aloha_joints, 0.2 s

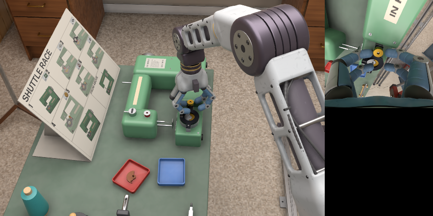R joints 60 46 84 1 57 99, 595 -524 91, -5 13 -99, -93 -36 0, 24, tips 18 -20 130, 18 20 131, -18 19 130, -18 -20 130. Torso joints 410. Base. Camera 550 275 999, 11 -65 -75, -99 -12 -4
[1.041, 0.807, 1.473, 0.025, 1.000, 1.719, 0.19, 0.018, -0.020, 0.130, 0.018, 0.020, 0.131, -0.018, 0.019, 0.130, -0.018, -0.020, 0.130, 0.410, 0.000, 0.000, 0.000]

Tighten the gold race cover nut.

[1.028, 0.808, 1.470, -0.056, 0.999, 1.293, 0.19, 0.018, -0.020, 0.131, 0.018, 0.021, 0.131, -0.018, 0.019, 0.130, -0.018, -0.019, 0.130, 0.410, 0.000, 0.000, 0.000]
